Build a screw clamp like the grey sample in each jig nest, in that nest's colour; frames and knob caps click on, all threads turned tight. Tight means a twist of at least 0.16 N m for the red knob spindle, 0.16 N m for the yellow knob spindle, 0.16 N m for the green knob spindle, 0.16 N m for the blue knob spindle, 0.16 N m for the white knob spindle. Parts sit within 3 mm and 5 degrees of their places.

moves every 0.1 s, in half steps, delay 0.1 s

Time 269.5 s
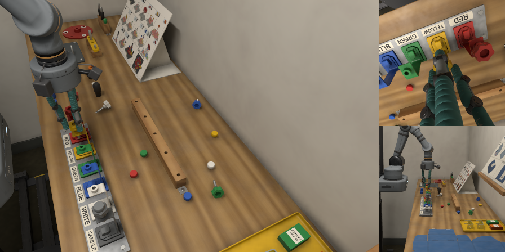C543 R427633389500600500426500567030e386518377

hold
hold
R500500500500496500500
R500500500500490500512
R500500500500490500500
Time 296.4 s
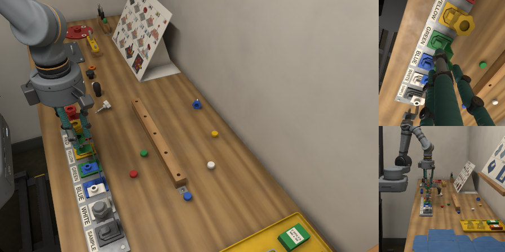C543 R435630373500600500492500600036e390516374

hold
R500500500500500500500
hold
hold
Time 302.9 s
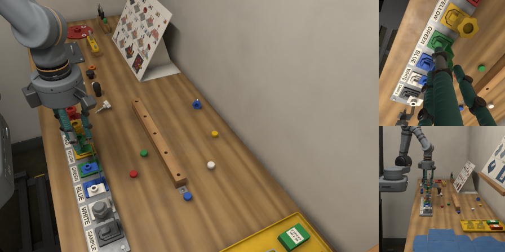C543 R435631373500600500474500597040e392517374

R498500500500384500500
R502500500500380500500
R502500500500380500500
R500500500500380500500
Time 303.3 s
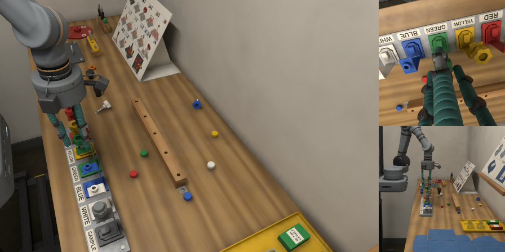C543 R435631373500600500405500532040e391517374

R498500500500380500500
R500500500500380500500e495504495
R502500500500380500500
R498500500500380500500
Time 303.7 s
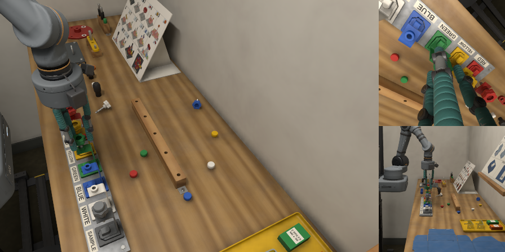C543 R435631373500600500410500456040e391517374

R500500500502382500500
R502500500500380500500
R500500500500380500500
R500500500500380500500
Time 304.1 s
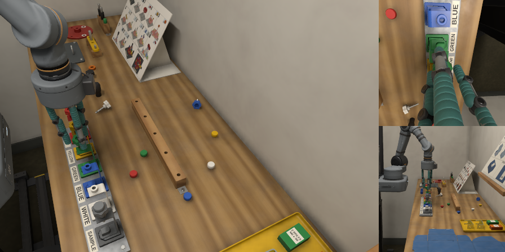C543 R435631373500600500478500402040e390518373

R500500500500380500500
R500500500500378500500
R500500500500380500500e497506494
R500500500500380500500
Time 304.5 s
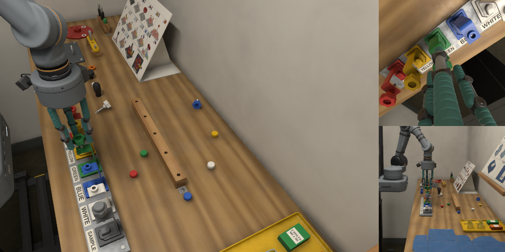C543 R435631373500600500563500422040e390518373

R498500500500382500500
R500500500498388500500
R502500500498402500487
R500500500500440500500
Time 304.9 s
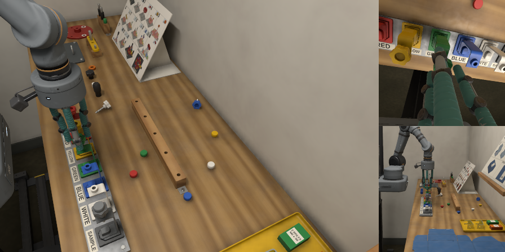C543 R435631373500600500600500496040e390518372

R500500500500478500500
hold
hold
hold
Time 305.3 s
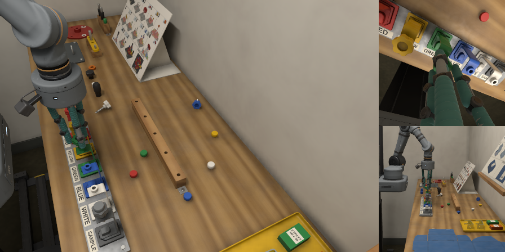C543 R435631373500600500599500514031e390519372

R500500500500508500495
R500500500500542500500
R500500500500582500500
R500500498500606500500
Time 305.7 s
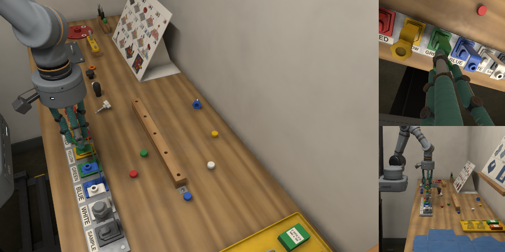C543 R435631373500600500598500483030e390518373

R500500498500614500500
R500500498500618500500
R500500500500620500500e498502498
R500500500498620500500
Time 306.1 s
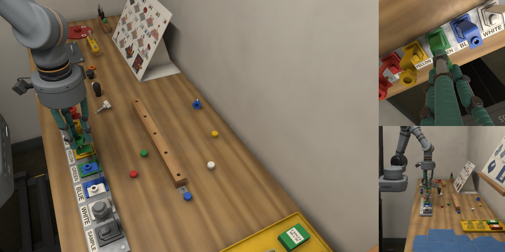C543 R435631373499600501550501413030e391518373

R500500498498620498500
R500500498500620498500
R502500498500620500500
R502500498498620500500
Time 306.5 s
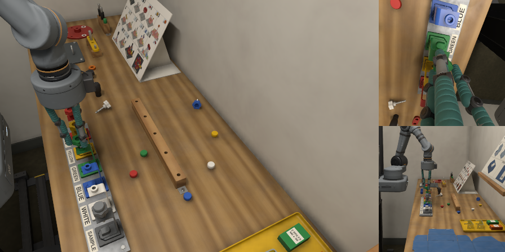C543 R435631373500600501475501403030e391518373

R500500500498620500500
R500502500498620500500
R500500498500620500500
R500500498500620500500
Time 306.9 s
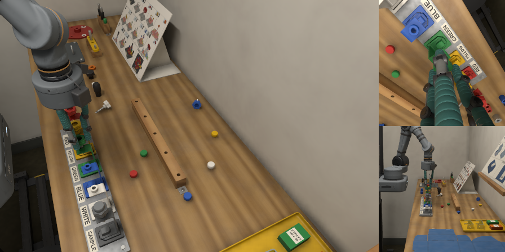C543 R435632373500600500409500459030e392517374

R500500500498620500500
R500500500498618500500
R500500498498620500500
R500500498498620500500
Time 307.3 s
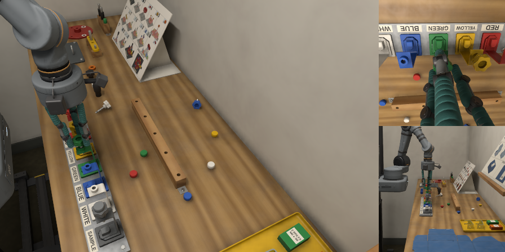C543 R435632373500600501416500555030e392517374

R500500498498618500500e498504498
R500500498498612500500
R500500498498600500510
R500500498498564500500
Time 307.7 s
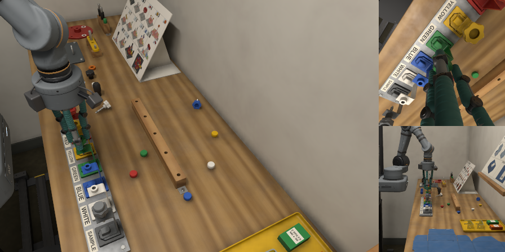C543 R435632373500600501475499597031e392517374

R500500500498526500500
hold
R498500500500500500500
hold
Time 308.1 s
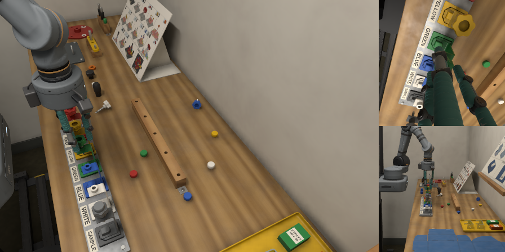C543 R435632373500600500495500600040e392517374

hold
R500500500500458500500
R500500500500414500500
R500500500500392500500
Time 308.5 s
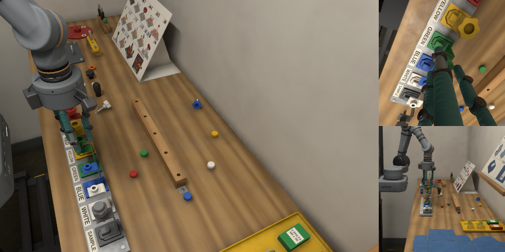C543 R435632373500600500474500597040e392517374

R500500500500384500500
R500500500500380500500
R500500500500380500500
R500500500500380500500
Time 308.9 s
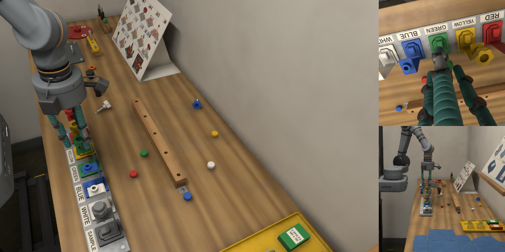C543 R435632373500600500410500543040e392517374

R500500500500378500500e495506497
R500500500500378500500
R500500500500382500500
R502500500500382500500
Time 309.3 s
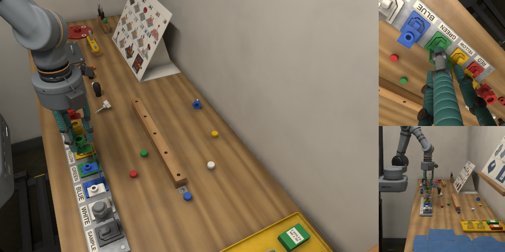C543 R435632373500600500410500456040e392518374

R502500500500380500500
R500500500500380500500
R498500500500380500500
R500500500500380502500
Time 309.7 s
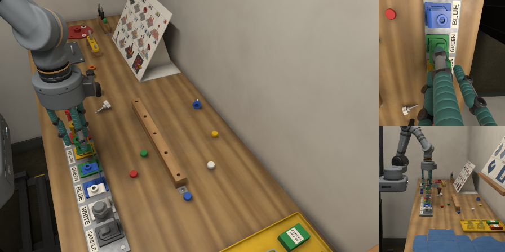C543 R435632373500600500478500402040e391518373

R500500500500380502500e497506494
R500500500500380500500
R498500498500380500500
R500500500500380500500
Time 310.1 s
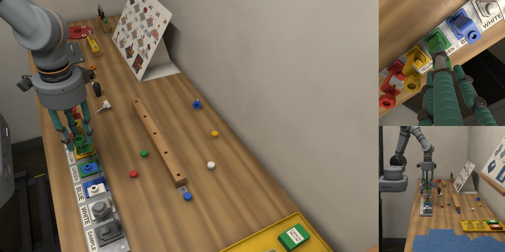C543 R435632373500600500571500430040e391519373

R502500502500382500500
R500500500500388500500
R500500500500402500487
R500500500500440500500
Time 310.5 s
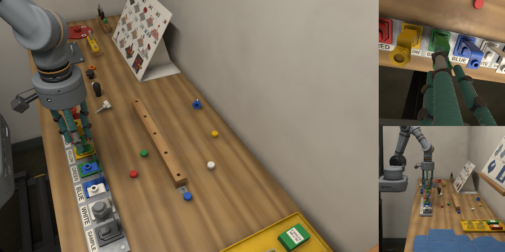C543 R435632373500600500600500496040e391519373

R500500500500478500500
hold
hold
hold
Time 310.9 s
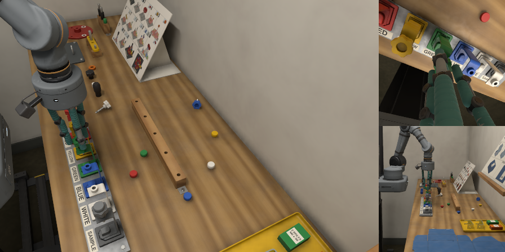C543 R435632373500600500599500514033e391519372

R500500500500508500492
R500500500500542500500
R500500500500580500500
R500502500500606500500
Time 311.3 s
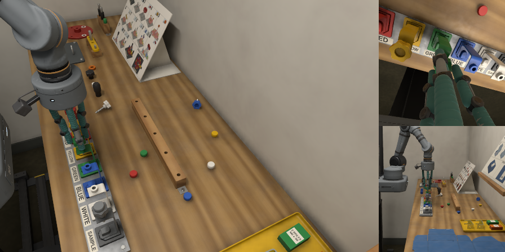C543 R435632373500600500600500493032e391519373

R500502500500616500500
R500502500500618500500e500502498
R502502498500618500500
R500502498500620500500
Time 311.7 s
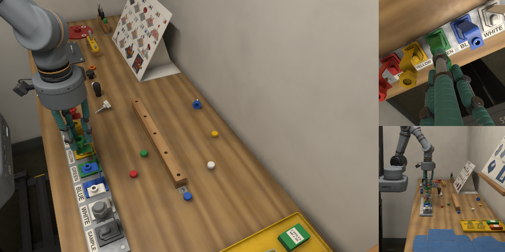C543 R435632373500600500560500420032e391518373

R500502498500620500500
R500502500498620500500
R500502498498620500500
R500500498498618500500
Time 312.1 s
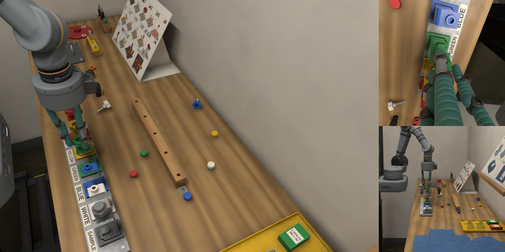C543 R435632373500600500475500403032e392518373

R500500498498618500500
R500502498498620500500
R500502498500620500500
R500500498500620500500
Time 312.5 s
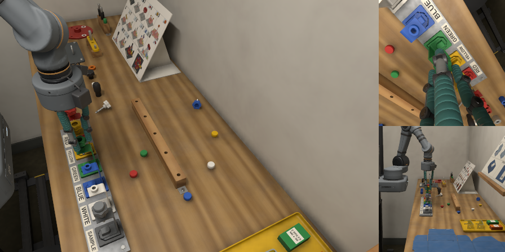C543 R435633373500600501409500458032e392518374

R500502498498620500500
R500502498498620500500
R500502498498618500500
R500500498498620500500
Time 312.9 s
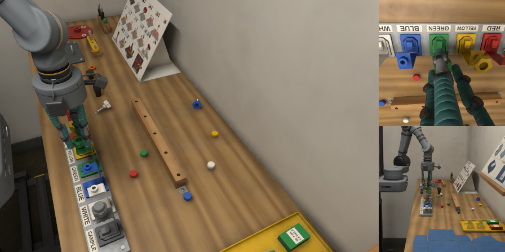C543 R435633373500600501416500554032e393517374

R500500498498618502500
R500500498500612502500
R500500498498598500510e498504498
R500500500498562500507
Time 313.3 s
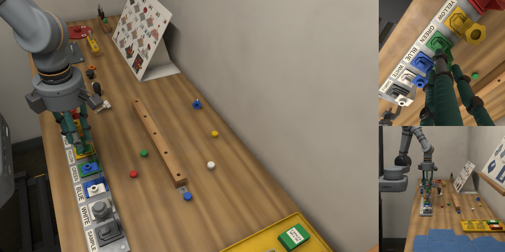C543 R435633373500600501474499597033e393517374

R498500500500524500500
R500502500500506500500
hold
hold
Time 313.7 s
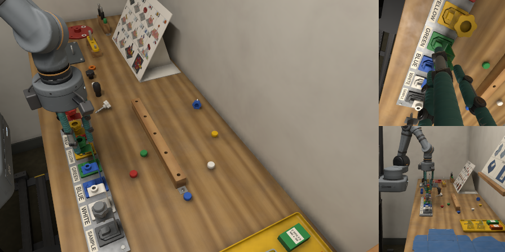C543 R435633373500600500493500600039e393517374

R500498500500500500500
hold
hold
hold
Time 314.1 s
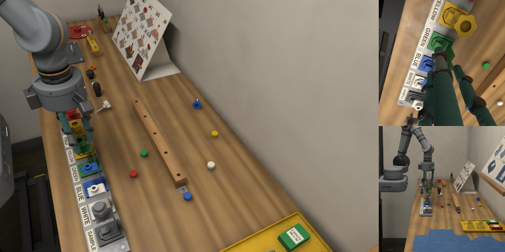C543 R435633373500600500493500600040e393517374

hold
R498500500500458500500
R500500500500416500500
R500500500500394500500
R500500500500386500500
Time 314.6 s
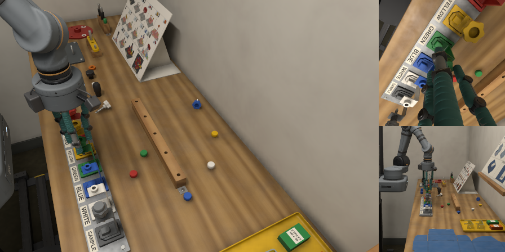C543 R435633373500600500464500593039e393517374

R500500500500382500500
R500500500500382500500
R500500502500382500500
R500500500500384500500
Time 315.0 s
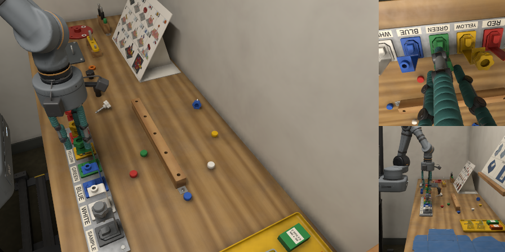C543 R435633373500600500406500533039e393517374

R500500500500382500500e493506495
R500500500500382500500
R498500498500382500500
R502500500500382500500
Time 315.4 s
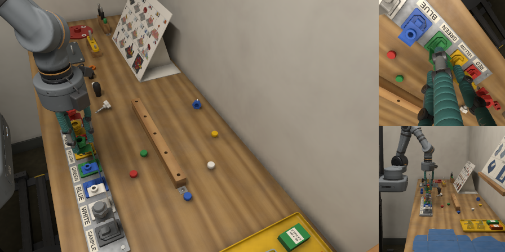C543 R435633373500600500414500448039e392518373

R502502500500382500500
R500500500500382500500
R498500500500382500500
R500500500500382500500
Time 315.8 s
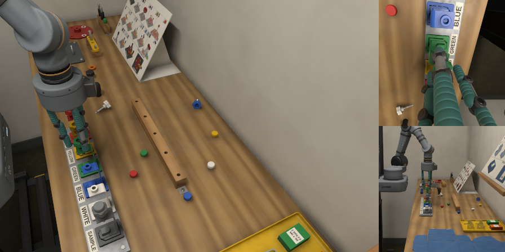C543 R435633373500600500485500401039e392518373

R500500500500390500500
R500500500500402500488
R500500500500440500500
hold
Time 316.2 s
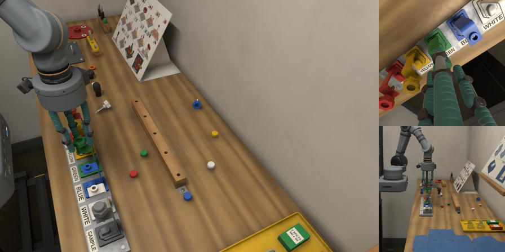C543 R435633373500600500562500421039e392518373

hold
hold
hold
R500500500500506500495
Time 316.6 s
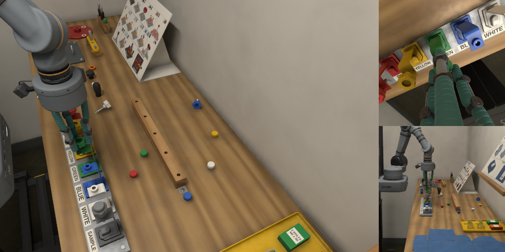C543 R435633373500600500569500427030e392518373

R500500500500538500500
R500500500500574500500e500504498
R500500500500596500500
R500500500500604500500
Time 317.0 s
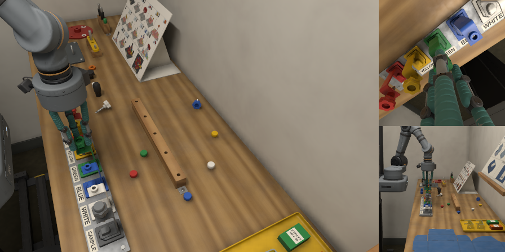C543 R435633373500600500546500411030e392518373

R500500500500608500500
R502500500500608500500
R500500498500608500500
R500500498500608500500
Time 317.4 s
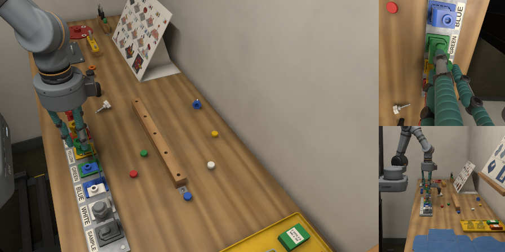C543 R435633373500600500469500405030e393518373

R500500500500608500500
R500500500498608500500
R500500500498608500500
R500500498498608500500
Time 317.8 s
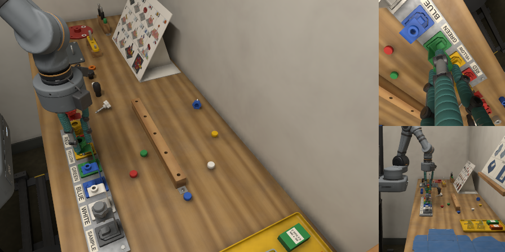C543 R435634373499600501410500457030e393518374

R500500498498610498500
R500500498498606498500
R500500498498596500500
R502500498500584500500
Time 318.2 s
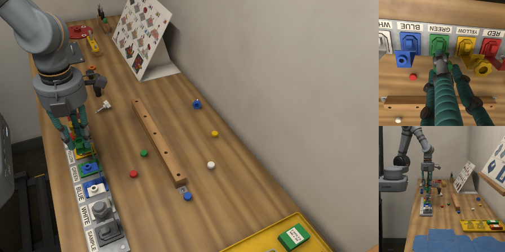C543 R435634373500600500406500535030e394517374

R502500498500568500500
R500500498498552500500
R500500500498536500500
R500500500498524500500
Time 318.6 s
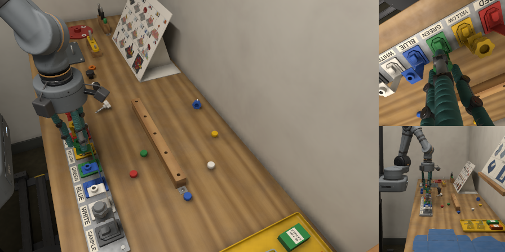C543 R435634373500600501436499577030e394517374

R500500498500514500500
hold
hold
hold
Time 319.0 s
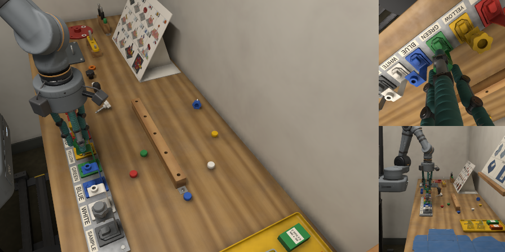C543 R435634373500600501444499583030e394517374

R500500500498494500500e493506497
R500500500498488500513e493506497
hold
hold
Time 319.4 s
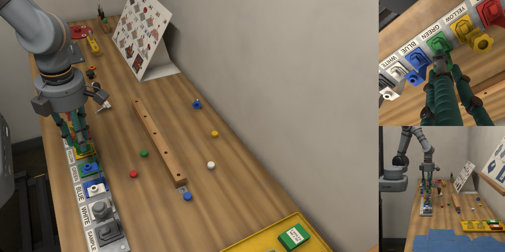C543 R435634373499600500441500581031e394518374

hold
R500498500500498500500
R500480500502494500500
R507464505504486499507
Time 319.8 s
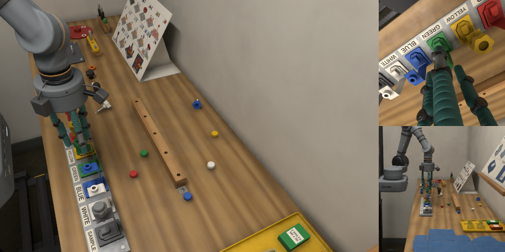C543 R435634373500600500440500580043e393518374

R524468521508460497500
R545482537514432496500
R561494553517416493500
R570502560519414491500
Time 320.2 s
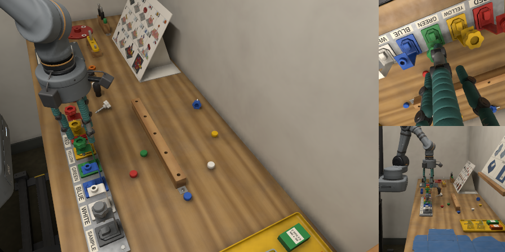C543 R440628377501600506419497559050e393517374

R573506563518416487500
R575506565519418483500
R578508567519422481500
R580510568517424479500
